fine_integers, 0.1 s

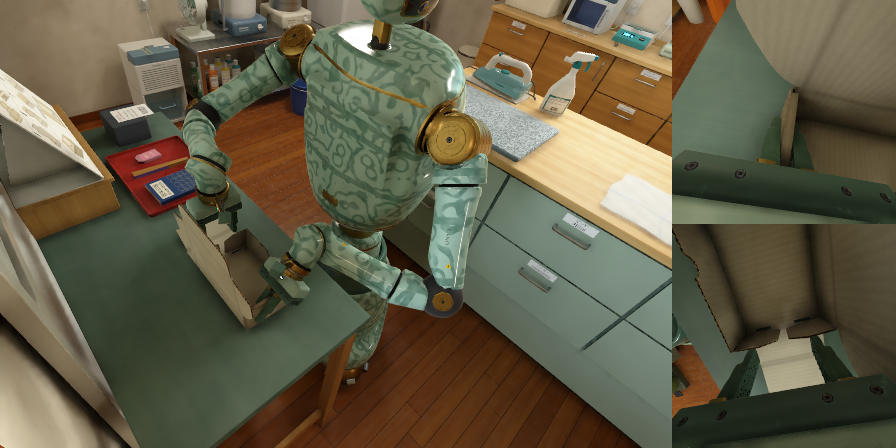R 433 -91 87, -1 -1 -100, 100 -3 -1, 66. L 470 125 32, 71 -1 -70, -2 -100 -1, 9. Base. Camera 712 505 785, -54 -45 -71, -73 68 12
43330,-9070,8745,22490,21904,-162,6612,47007,12523,3229,-28935,372,-12149,910,0,0,0

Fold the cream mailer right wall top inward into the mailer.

42093,-11432,9706,24107,20223,404,6612,47228,12554,2673,-28800,483,-12402,0,-12,3,2
